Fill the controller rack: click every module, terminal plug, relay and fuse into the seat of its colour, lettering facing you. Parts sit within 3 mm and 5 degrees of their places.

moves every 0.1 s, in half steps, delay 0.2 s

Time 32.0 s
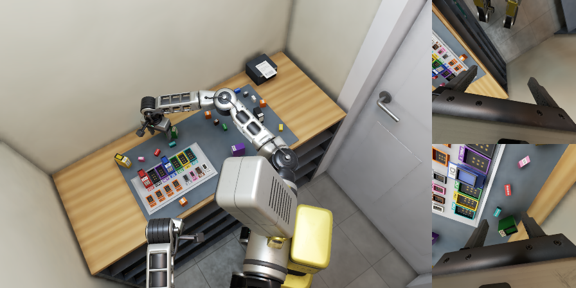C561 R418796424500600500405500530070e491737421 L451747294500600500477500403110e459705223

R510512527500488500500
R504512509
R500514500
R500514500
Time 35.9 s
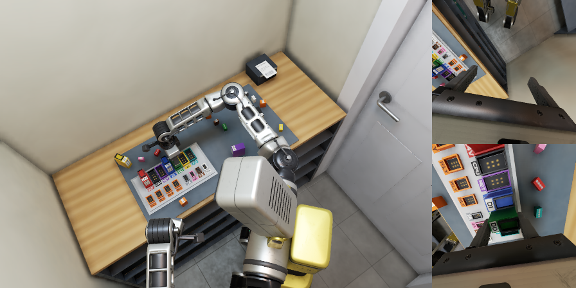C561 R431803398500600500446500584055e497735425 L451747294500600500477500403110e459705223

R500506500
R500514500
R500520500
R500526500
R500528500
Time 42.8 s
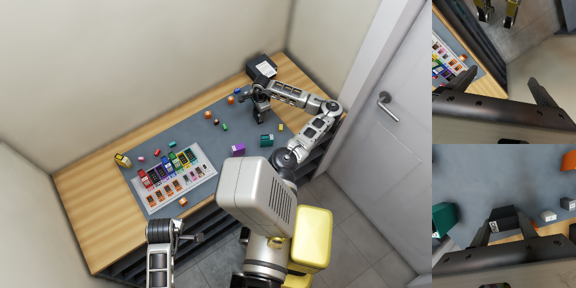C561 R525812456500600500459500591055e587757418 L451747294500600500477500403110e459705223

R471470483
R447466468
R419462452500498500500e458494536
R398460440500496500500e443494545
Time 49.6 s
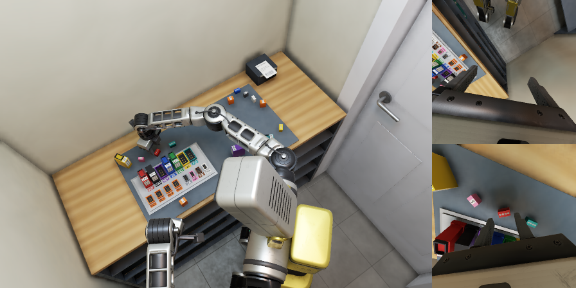C561 R408812413500600500540500591044e480749412 L451747294500600500477500403110e459705223

hold
hold
hold
R500508500
R500518500
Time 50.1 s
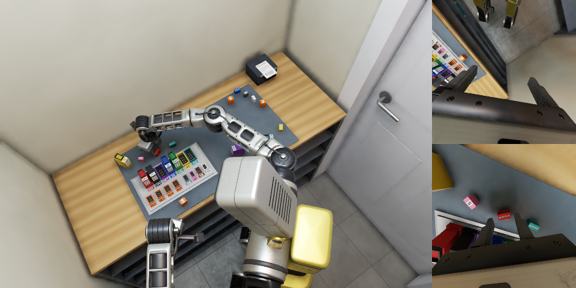C561 R408814413500600500540500591044e480751412 L451747294500600500477500403110e459705223

R500524500
R500524500
R500518500
R500512500
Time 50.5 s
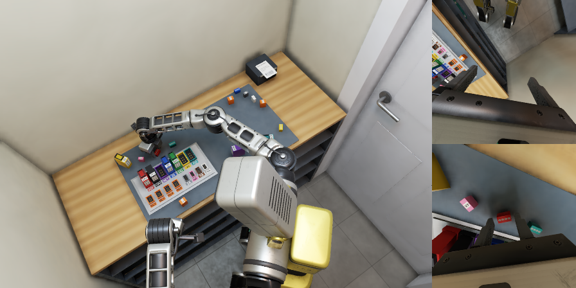C561 R408818413500600500540500591044e480752412 L451747294500600500477500403110e459705223

hold
hold
R500500500500500500476
hold
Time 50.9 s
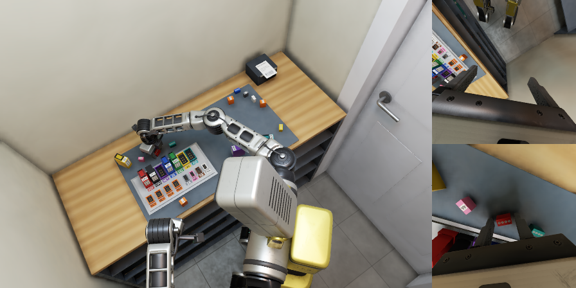C561 R408820413500600500540500592044e480754411 L451747294500600500477500403110e459705223

hold
hold
R500502500
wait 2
R498472499500498500500
R499442495500494500500
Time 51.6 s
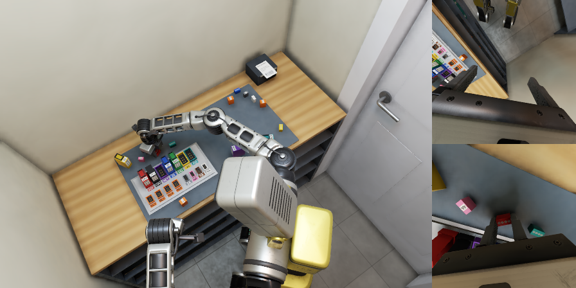C561 R408820413500600500540500592029e480754411 L451747294500600500477500403110e459705223

R492414474500478500500
R484406449500458500500
R475410420500434500500e477448468
R469422403500416500500e467458453
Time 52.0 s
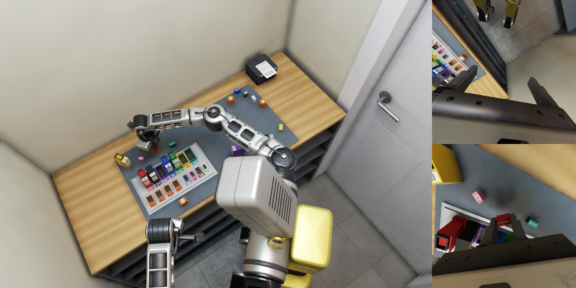C561 R407807409500600500530500596029e480749412 L451747294500600500477500403110e459705223

R468444400501414498500
R472468407501420498500
R477492428500438500500
R485506451499456502500
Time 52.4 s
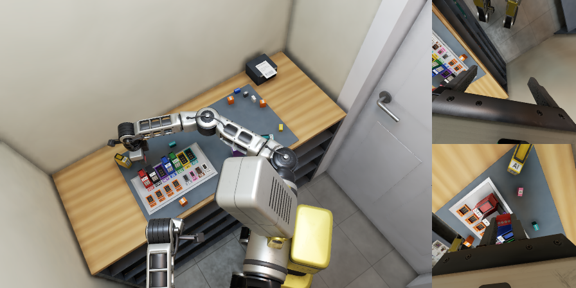C561 R401792389500600501472500596029e473740402 L451747294500600500477500403110e459705223

R492516474500476500500
R496520491500492500500
R500520500
R501520503
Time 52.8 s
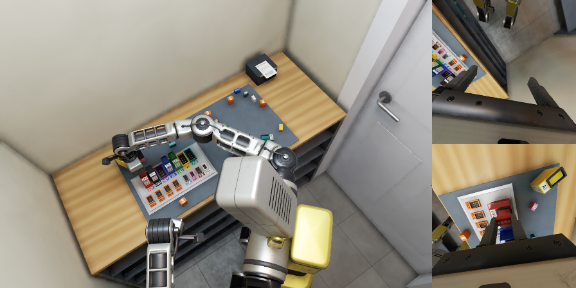C561 R399794380500600501446499584029e469741395 L451747294500600500477500403110e459705223

hold
R500504500
hold
hold
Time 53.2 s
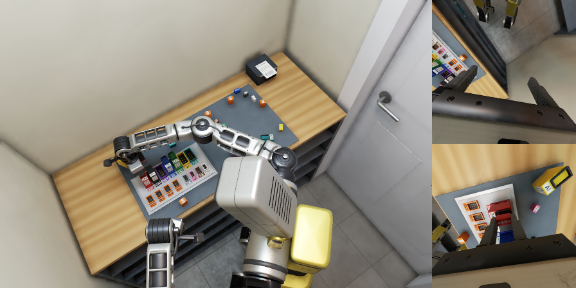C561 R399797380500600500446500584029e469743395 L451747294500600500477500403110e459705223

R500504500
R500510500498498499500
R500516500
R498520499
R501532498
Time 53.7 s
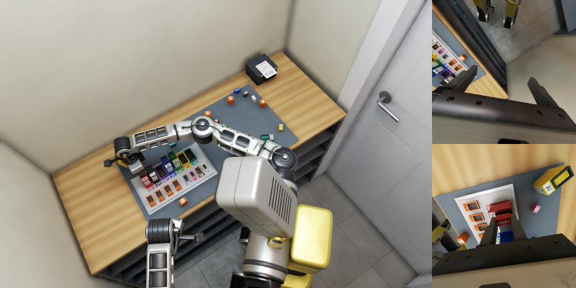C561 R399798380500600500446500584029e469743395 L451747294500600500477500403110e459705223

R500544500
R500546500
hold
R500520500
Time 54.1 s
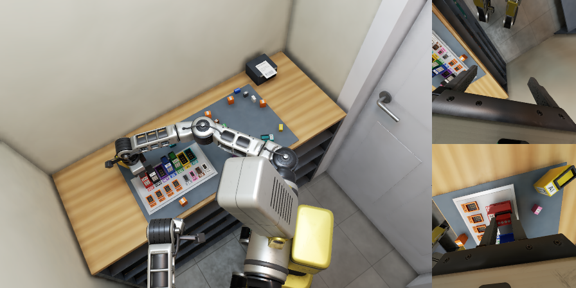C561 R399800380499600500446499584029e469744396 L452747294500600500477500403110e459705223

R500502500
R501498498
R501498498500500500500
hold
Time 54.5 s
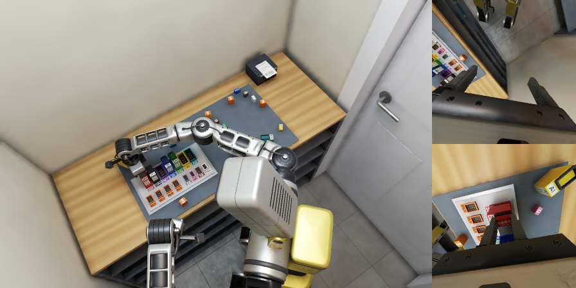C561 R399801380500600500446500584029e469745395 L451747294500600500477500403110e459705223

hold
R500498500500500500510
R500498500500500500508
R500498500
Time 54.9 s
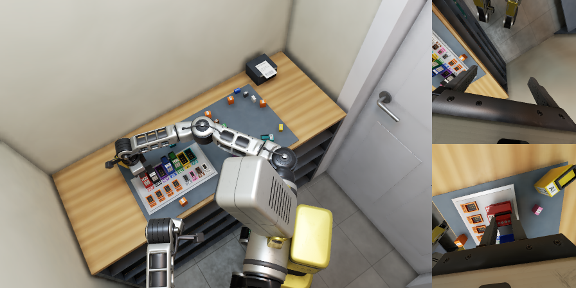C561 R399801380500600500446500584034e469744396 L451747294500600500477500403110e459705223

hold
hold
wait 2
R502476501
R506454506500500500493
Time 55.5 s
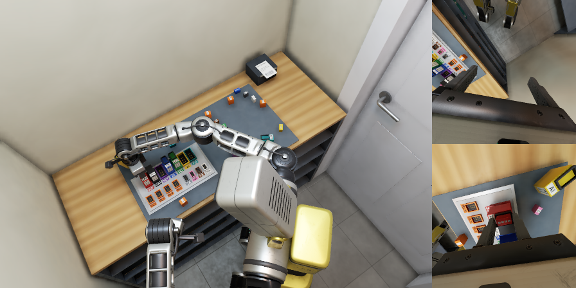C561 R399800380500600500446500584037e469744396 L451747294500600500477500403110e459705223

R522452525
R543466549500502500500
R566480574
R582488590498504499500
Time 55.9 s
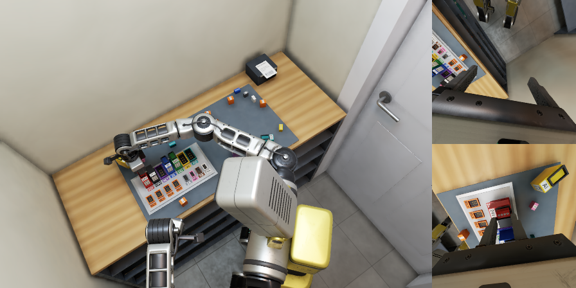C561 R402792384500600500446499584030e474740403 L451747294500600500477500403110e459705223

R588496598498504499500
R590500599500504500500
R592508601501504498500
R592512601e596502557
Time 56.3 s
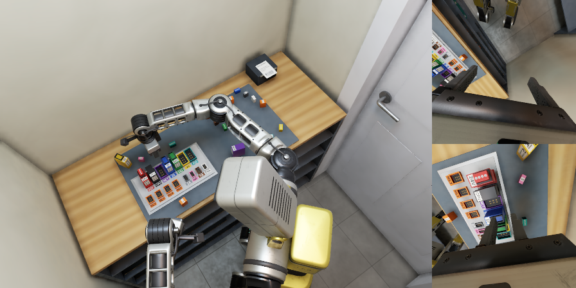C561 R416790400499600500448500585030e487739418 L451747294500600500477500403110e459705223

R592516601499504497500
R591516598
R591520598500504500500
R590522599500504500500
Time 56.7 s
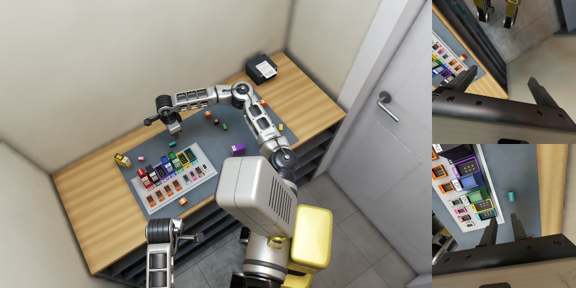C561 R436792422500600500450500587030e507741432 L451747294500600500477500403110e459705223

R592522601
R590522599501504498500
R590522599
R590524599500504500500
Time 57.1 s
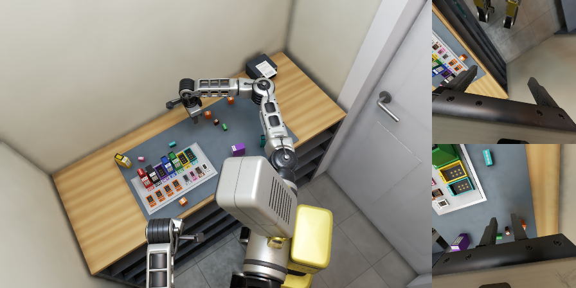C561 R455797444500600500452500588030e527745437 L451747294500600500477500403110e459705223

R592524601500504500500
R592524601501504498500
R590524599501504498500
R588524598
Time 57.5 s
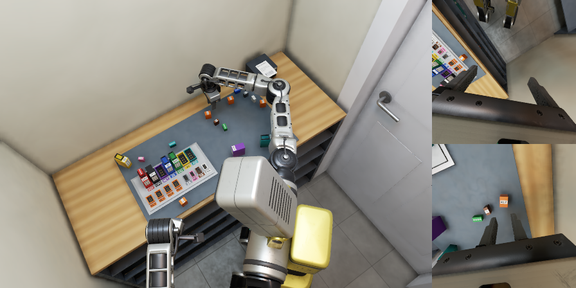C561 R474802466500600500455500589030e541747438 L451747294500600500477500403110e459705223

R584524594500502500500
R576524584502504501500
R557522564
R539520544
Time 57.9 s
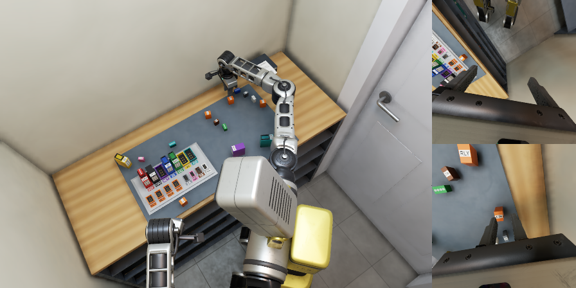C561 R493807487500600499457501590030e545748438 L451747294500600500477500403110e459705223

R519520523
R507518509
R499516502
R497512501
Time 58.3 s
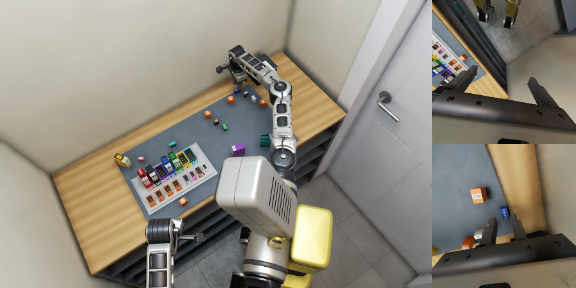C561 R502812498500600500458500591030e542749438 L451747294500600500477500403110e459705223

R498508499
hold
hold
hold
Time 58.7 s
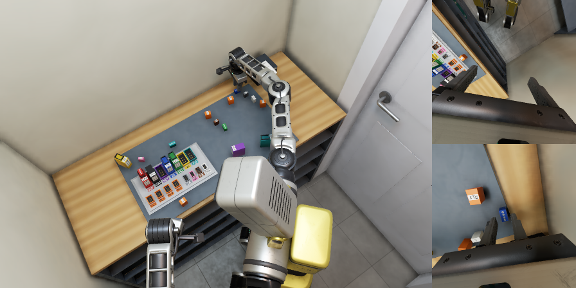C561 R502814498500600500458500591030e541750438 L451747294500600500477500403110e459705223

R498508499
R498518499
R498524499
R500524500
R500518500
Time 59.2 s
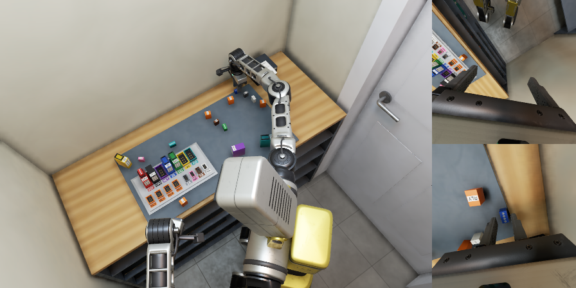C561 R502817498500600500458500591030e541750438 L451747294500600500477500403110e459705223

R500510500
hold
R499502502
R500500500500498500470
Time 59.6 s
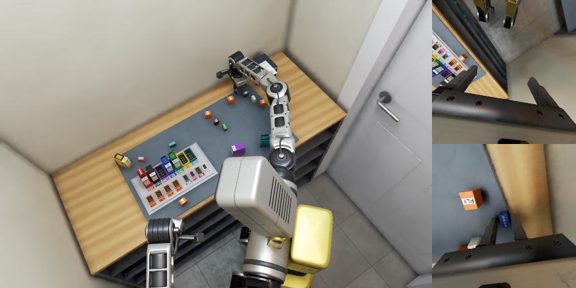C561 R502820498500600500458500591030e540751438 L451747294500600500477500403110e459705223

R500502500
hold
hold
hold
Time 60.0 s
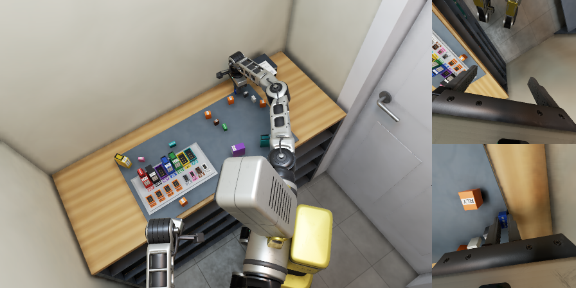C561 R502820498500600500457500590015e540751438 L451747294500600500477500403110e459705223

hold
R498478499500502500500
R494452494500504500500
R479436473500510500500
R461434449500520500500
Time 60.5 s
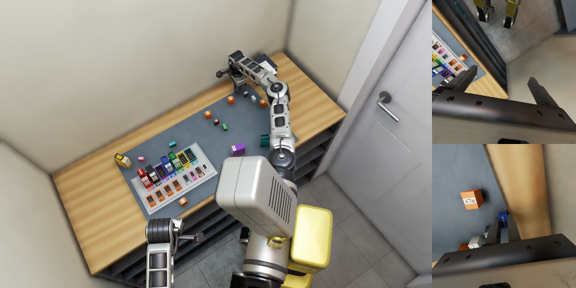C561 R501817497500600500458500591015e540751438 L451747294500600500477500403110e459705223

R439444422498532499500
R424456404498540499500
R416466395500544500500
R412472393499544502500
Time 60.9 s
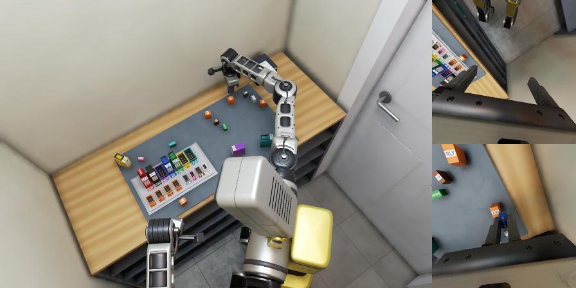C561 R491804485500600500475500597015e546748437 L451747294500600500477500403110e459705223

R412478393497544501500
R412482393498544499500
R413486391500544500500
R413488391499546502500e437490500 Le500500500
